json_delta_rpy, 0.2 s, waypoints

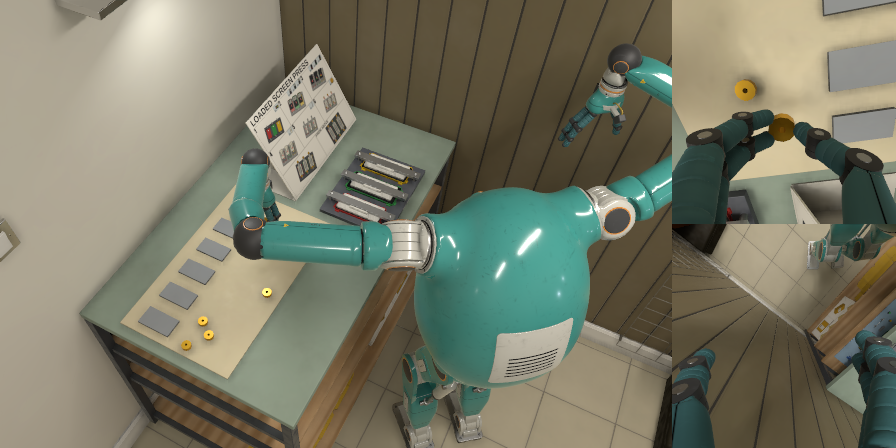R 267 -350 1153, 0 0 -100, 0 100 0, 126, tips 0 -75 146, 12 74 147, -12 74 147. L 408 509 879, 0 0 -100, 80 60 0, 17, tips 0 18 146, 12 -17 147, -12 -16 147. Base. Camera -711 571 2262, 60 -15 -79, -23 -97 0

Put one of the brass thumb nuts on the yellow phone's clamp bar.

{"right": {"position": {"x": -0.5, "y": -0.8, "z": -0.4}, "rotation": {"roll": 0.0, "pitch": 0.0, "yaw": -0.1}}, "left": {"position": {"x": -8.0, "y": -49.2, "z": 20.3}, "rotation": {"roll": 0.0, "pitch": 0.2, "yaw": 10.5}, "grip": 0.02, "thumb": {"thumb_x": 0.0, "thumb_y": -6.4, "thumb_z": -2.3}, "index": {"index_x": 0.0, "index_y": 6.7, "index_z": -2.2}, "middle": {"middle_x": 0.0, "middle_y": 4.3, "middle_z": -1.4}}, "base": {"forward": 0.1, "left": -0.1, "turn_left": 0.0}}
